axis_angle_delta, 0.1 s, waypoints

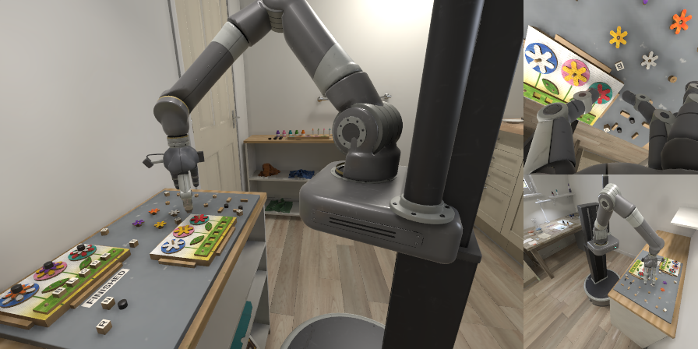R 533 151 95, 0 0 -100, 76 -65 0, 40, tips 0 -33 176, 30 122 159, 0 31 177, -30 122 159. Base. Camera -38 593 401, 52 -79 -32, -84 -54 -5

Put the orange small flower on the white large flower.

position: 9.7 1.5 0.0; gripper: 4.0; thumb: 0.0 0.0 0.0; index: 0.0 0.3 -0.2; middle: 0.0 0.0 0.1; ring: 0.0 0.2 -0.2
base: 0.0 0.0 0.0
